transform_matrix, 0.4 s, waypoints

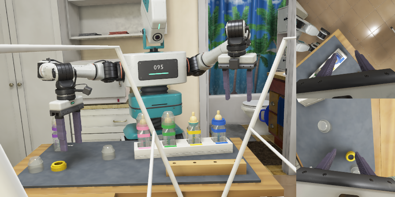R 485 -425 955, -1 0 -100, 82 -58 -1, 72. L 533 210 1079, -13 13 -98, 73 69 -1, 70. Base. Camera 1483 -352 1285, -96 21 -18, 22 97 -5
right matrix: 0.576 0.817 -0.006 0.485 0.817 -0.576 0.005 -0.425 0.001 -0.008 -1.000 0.955; gripper: 0.072
left matrix: -0.674 0.727 -0.132 0.533 0.716 0.687 0.125 0.210 0.182 -0.010 -0.983 1.079; gripper: 0.070
base: 0.000 0.000 0.000

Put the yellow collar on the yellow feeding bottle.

right matrix: 0.275 0.961 -0.004 0.486 0.961 -0.275 -0.002 -0.477 -0.003 -0.003 -1.000 0.931
left matrix: -0.970 -0.024 -0.241 0.533 -0.022 1.000 -0.012 0.212 0.241 -0.007 -0.970 1.084
